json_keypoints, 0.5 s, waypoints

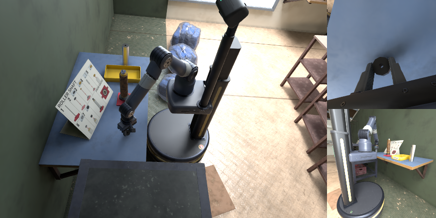R 445 337 747, 0 0 -100, 74 68 0, 32. Base. Camera 402 1119 1938, -13 -63 -77, -99 7 11
{"arm": {"points": [444.7, 337.2, 866.8, 425.7, 319.0, 746.9, 464.2, 354.3, 746.8]}, "base": [0.0, 0.0, 0.000]}

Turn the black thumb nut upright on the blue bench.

{"arm": {"points": [476.8, 304.3, 858.7, 438.7, 329.7, 747.3, 453.6, 343.4, 747.1]}, "base": [0.1, 0.0, 0.000]}
